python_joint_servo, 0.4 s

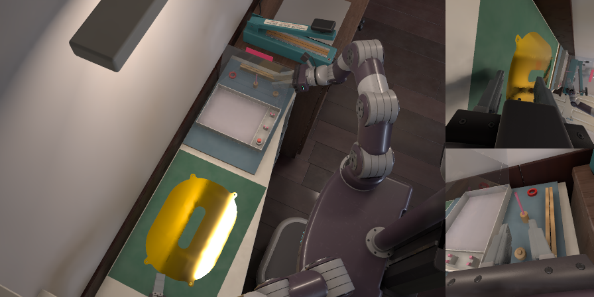R joints 60 39 35 89 -85 -62 -154, 442 -456 76, 87 25 -43, 22 -97 -12, 30. L joints 45 74 -8 76 -124 -76 112, 499 370 47, 36 -77 -52, 0 -56 83, 50. Torso joints 623. Base. Camera 249 422 1419, 18 -37 -91, -91 -42 0
right.servo_j([1.047, 0.678, 0.606, 1.562, -1.477, -1.082, -2.686])
right.gripper.move(0.030)
left.servo_j([0.779, 1.297, -0.131, 1.330, -2.166, -1.325, 1.953])
left.gripper.move(0.050)
torso.move(0.623)
base.move(0.000, 0.000, 0.000)

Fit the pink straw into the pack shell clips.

right.servo_j([1.019, 0.709, 0.597, 1.520, -1.482, -1.098, -2.696])
left.servo_j([0.780, 1.296, -0.131, 1.331, -2.166, -1.325, 1.951])
